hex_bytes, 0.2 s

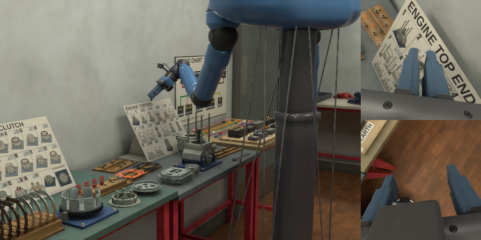R 585 353 2378, 5 86 51, 96 -17 20, 70. L -147 260 2302, -71 64 -28, -37 0 93, 11. Base. Camera 1349, 0 17 99, 100 0 0

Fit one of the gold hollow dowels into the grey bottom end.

800800800800800800416800800800800800800FFC6DB6C783F
